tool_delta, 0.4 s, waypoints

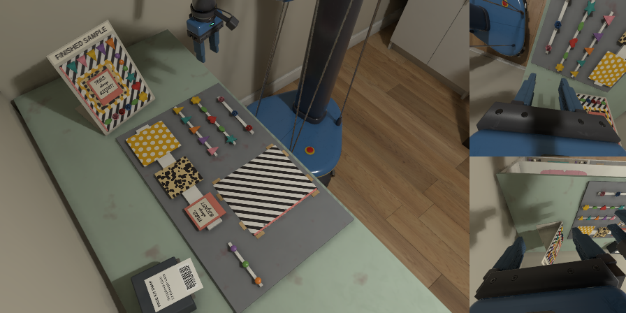R -194 595 1013, -24 93 -28, 76 0 -65, 94. L -83 693 807, 0 100 -1, -66 -1 -75, 47. Base. Camera 1692, 0 84 54, 100 0 0

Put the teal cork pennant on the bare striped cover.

R497502502500500500500 L503503501500500500500 B551540457
